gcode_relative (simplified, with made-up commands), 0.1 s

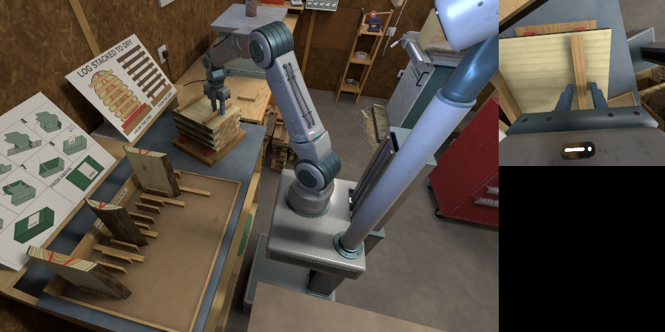R 496 -316 218, -1 1 -100, -93 36 1, 34. Base. Camera 160 547 844, 14 -67 -73, -97 -23 2

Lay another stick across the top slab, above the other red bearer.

G91 G1 X0.2 Y0.1 Z2.0
